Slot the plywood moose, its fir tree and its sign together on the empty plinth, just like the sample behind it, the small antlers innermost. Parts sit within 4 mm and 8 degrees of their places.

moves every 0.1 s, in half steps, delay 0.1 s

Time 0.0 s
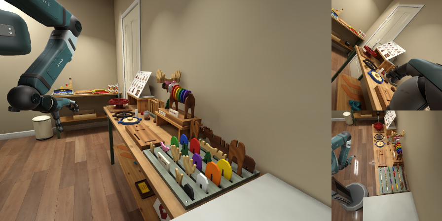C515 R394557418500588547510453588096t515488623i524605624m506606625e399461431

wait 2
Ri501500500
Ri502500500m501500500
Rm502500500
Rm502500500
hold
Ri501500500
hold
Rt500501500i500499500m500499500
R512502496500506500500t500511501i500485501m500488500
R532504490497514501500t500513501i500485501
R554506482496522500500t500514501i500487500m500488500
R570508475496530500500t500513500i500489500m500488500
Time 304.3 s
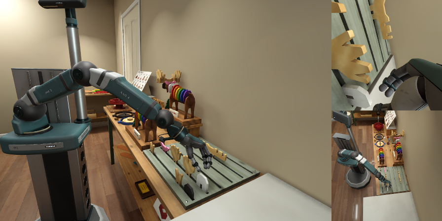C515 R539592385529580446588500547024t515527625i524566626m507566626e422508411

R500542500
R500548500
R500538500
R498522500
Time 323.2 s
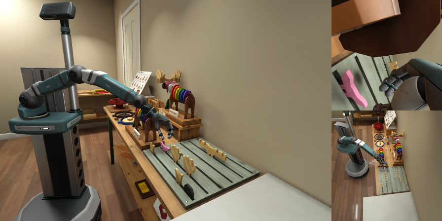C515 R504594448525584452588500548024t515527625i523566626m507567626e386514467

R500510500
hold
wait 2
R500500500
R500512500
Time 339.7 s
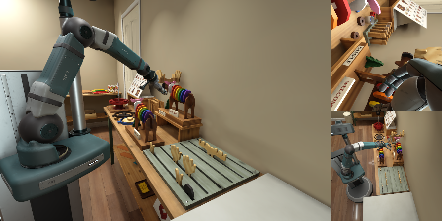C515 R505539503575566511486500599024t515527625i524566626m507567625e422473403

R501500498 B470502427
B469502424
B468502423
B467502422
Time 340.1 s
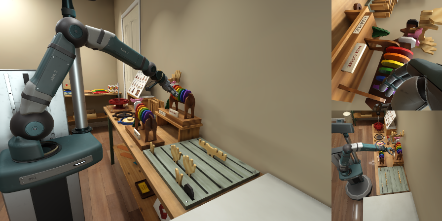C515 R521539481575566493510500599024t515527625i524566626m507567625e416473404

B466502419
R501500498 B467502418
B467502418
B467502418
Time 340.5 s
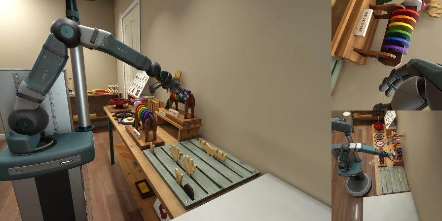C515 R531539455571566474535500594024t515527625i524566626m507567625e410473406

B468502420
B469502421
B469502423
B470502425
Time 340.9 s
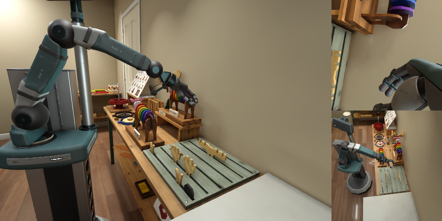C515 R535539428562566457557500582024t515527625i524566626m507567625e406473410

B471502428
B473502432
B475502437
R500500500 B477502442
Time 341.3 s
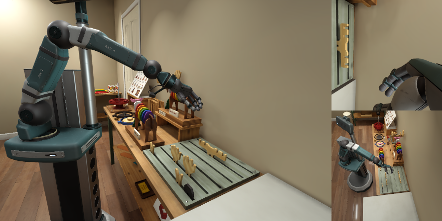C515 R532539405552566445573500569024t515527625i524566626m507567625e402473414

B479502447
B481502452
R500498500 B483501457
B485501464
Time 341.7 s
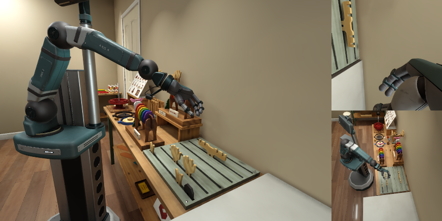C515 R528539389543566438582500557024t515527625i524566626m507567625e401473418

B487501469
R500500500 B490501474
B493501480
R500500500 B495501486
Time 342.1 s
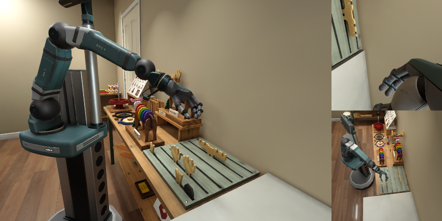C515 R525539381538566435586500550024t515527625i524566626m507567625e400473420

B498501492
R499500503
hold
hold
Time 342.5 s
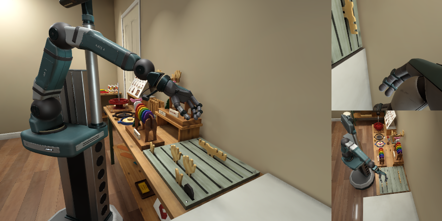C515 R524539380538566435587500550024t515527625i524566626m507567625e400473420

hold
hold
hold
hold
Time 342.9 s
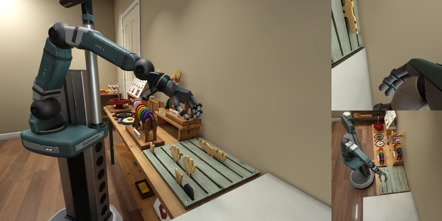C515 R524539380537566435587500549024t515527625i524566626m507567625e400473420

R500526497
R499554496
R500578493
R500590493
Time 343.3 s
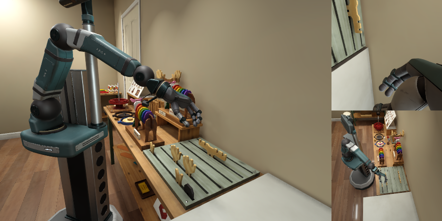C515 R524549379537566434587500549024t515527625i524566626m507567625e404475418

R500598493500502500500
R501600492
R501602492
R500602493
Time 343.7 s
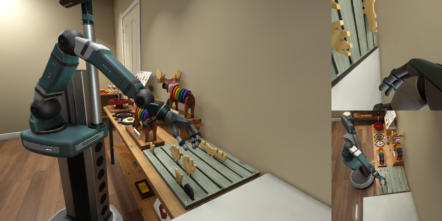C515 R524571377536566434588500548024t515527625i524566626m507567625e413481415

R500598493
R500592493500500500500
R501580494
R500564497500500500500
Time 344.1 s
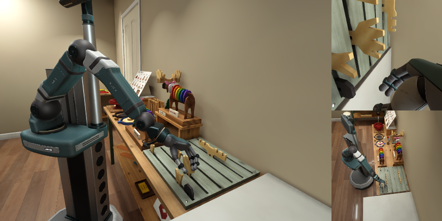C515 R525592375536566433588500548024t515527625i524566626m507567625e423491412

R499536498
hold
hold
hold
hold
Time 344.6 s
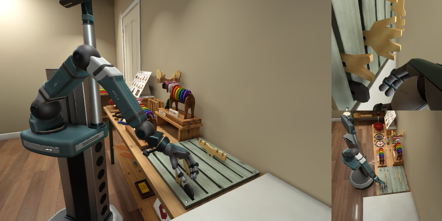C515 R525596375536565433588500547024t515527625i524566626m507567625e425493411

hold
R501522502
R501544502
R501550502
R498540501
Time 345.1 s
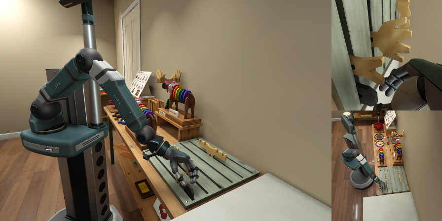C515 R525604375536566434588500548024t515527625i524566626m507567625e428498410

R498522501
hold
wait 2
R500500500
Rt500506500i500494500m500495500
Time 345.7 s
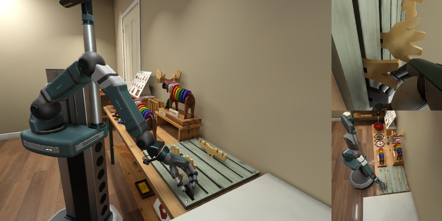C515 R525607375536566434588500548024t515527625i524566626m507567625e430499410

hold
Rt500506500i500494500m500495500
Rt500505500i500494500m500495500
Rt500505500i500494500m500495500
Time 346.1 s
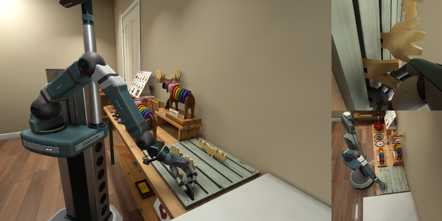C515 R525607375536566434588500548011t515534625i524559626m507561625e430499410

Rt500505500i500494500m500495500
Rt500501500i500498500m500494500
Rt500503499i499497499m500499499
Rt501508497i499495498m499498498
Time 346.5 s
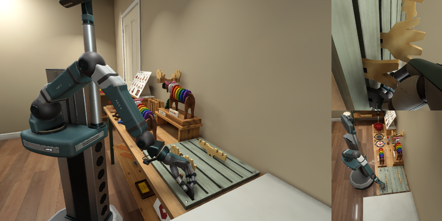C515 R525607375536566434588500548006t515535625i524556626m507556626e430499410

Rt501512496i499494498m499498498
Rt501513496i498493498m499496498
hold
Ri498493497
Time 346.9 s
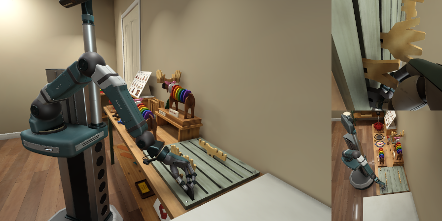C515 R525607375536566434588500548004t515537624i524556626m506557625e430499410

Rm500495498
hold
hold
hold
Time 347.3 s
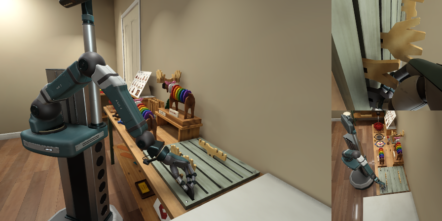C515 R525607375536566434588500548004t515537624i524556626m506557625e430500410

hold
R500496500
R500480500
R498462501
R491442501
R483426500500502500500
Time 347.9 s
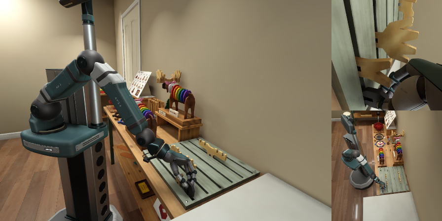C515 R524601375536566434588500548004t515537624i524556626m506557625e426495411

R467418499
R457414498500502500500
R450414498501504502500
R446418499501504502500
